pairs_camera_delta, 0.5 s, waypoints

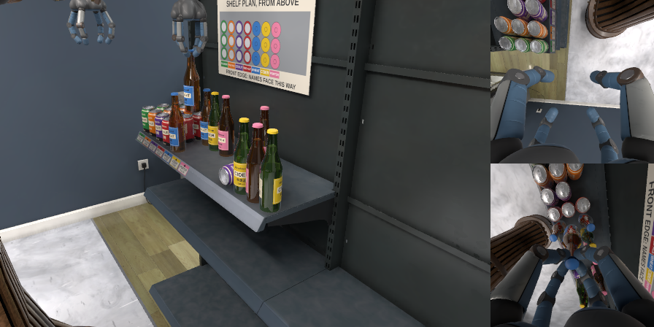R -200 -408 1325, -1 93 37, 90 17 -39, 19, tips 0 -19 177, 18 0 178, 0 20 178, -20 0 178. L -614 -500 1464, -1 93 38, -7 38 -92, 100, tips 0 60 179, 59 0 179, 0 -60 179, -59 0 179. Base. Camera 502, 1 -92 -38

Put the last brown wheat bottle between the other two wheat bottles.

R: position x=-9 y=+30 z=+24 rotation rx=+0.3 ry=+2.5 rz=+1.1 grip=-15 thumb thumb_x=+0 thumb_y=+26 thumb_z=-18 index index_x=-39 index_y=+1 index_z=-30 middle middle_x=+0 middle_y=-39 middle_z=-29 ring ring_x=+40 ring_y=+0 ring_z=-30 | L: position x=+0 y=-1 z=-1 rotation rx=+0.1 ry=+0.0 rz=+0.0 grip=+1 thumb thumb_x=+0 thumb_y=-1 thumb_z=+0 index index_x=+0 index_y=+0 index_z=+0 middle middle_x=+0 middle_y=+0 middle_z=+0 ring ring_x=+0 ring_y=+0 ring_z=+0 | base forward=+0 left=+0 turn_left=+0.0
